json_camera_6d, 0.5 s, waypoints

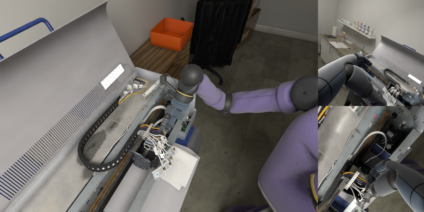R 13 76 710, -51 82 -25, 13 36 92, 0, tips 17 34 104, 26 50 106, 7 50 106. L 237 169 271, -39 -26 88, 89 -35 29, 83, tips 17 11 104, 26 -92 107, 7 -92 107. Camera 585, 0 -70 -72
{"right": {"position": [0.013, 0.076, 0.710], "rotation": [-0.850, -0.439, 0.292, 0.133, 0.358, 0.924], "gripper": 0.000, "thumb": [0.017, 0.034, 0.104], "index": [0.026, 0.050, 0.106], "middle": [0.007, 0.050, 0.106]}, "left": {"position": [0.237, 0.169, 0.271], "rotation": [-0.233, -0.901, -0.366, 0.891, -0.349, 0.291], "gripper": 0.083, "thumb": [0.017, 0.011, 0.104], "index": [0.026, -0.092, 0.107], "middle": [0.007, -0.092, 0.107]}}

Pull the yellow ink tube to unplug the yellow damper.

{"right": {"position": [0.013, 0.074, 0.709], "rotation": [-0.854, -0.413, 0.315, 0.157, 0.373, 0.914], "gripper": 0.000, "thumb": [0.018, 0.040, 0.102], "index": [0.026, 0.044, 0.104], "middle": [0.007, 0.048, 0.105]}, "left": {"position": [0.237, 0.169, 0.271], "rotation": [-0.233, -0.901, -0.367, 0.891, -0.349, 0.292], "gripper": 0.083, "thumb": [0.017, 0.011, 0.104], "index": [0.026, -0.092, 0.107], "middle": [0.007, -0.092, 0.107]}}
